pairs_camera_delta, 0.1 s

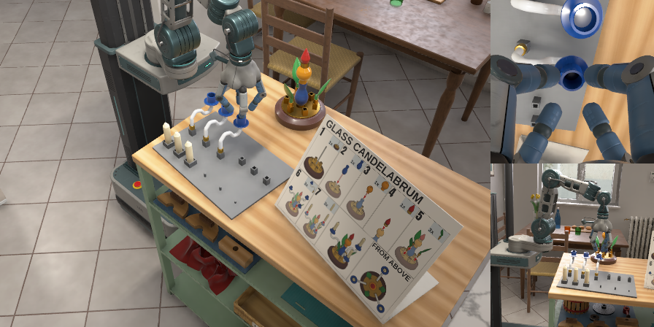R -12 -166 1382, 0 69 72, 99 -9 9, 40, tips 0 -30 157, 30 0 158, 0 30 158, -30 0 157. Base. Camera 1042, 0 -69 -72

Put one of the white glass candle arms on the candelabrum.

position x=-1 y=+9 z=+8 grip=-1 index index_x=+0 index_y=+0 index_z=+0 middle middle_x=+0 middle_y=+0 middle_z=+0 ring ring_x=+0 ring_y=+0 ring_z=+0 | base forward=+0 left=+0 turn_left=+0.0
